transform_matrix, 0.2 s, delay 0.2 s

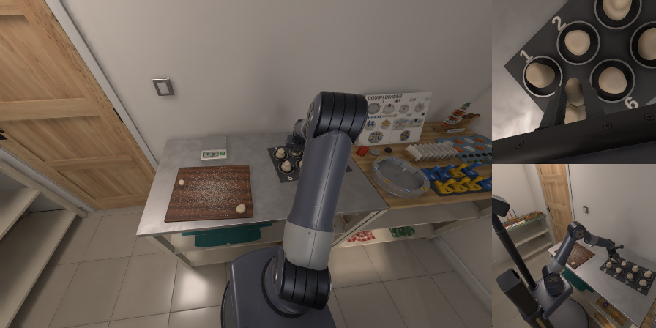R 597 -227 102, 35 -17 -92, -43 -90 0, 25. Base. Head -10 48. Camera 19 139 707, 66 -12 -74, -18 -98 0
matrix: 0.833 -0.429 0.349 0.597 -0.394 -0.903 -0.169 -0.227 0.388 0.003 -0.922 0.102; gripper: 0.025
base: 0.000 0.000 0.000
head: -0.176 0.839

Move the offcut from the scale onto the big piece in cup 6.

matrix: 0.802 -0.493 0.338 0.567 -0.454 -0.870 -0.191 -0.287 0.388 0.000 -0.921 0.080; gripper: 0.024
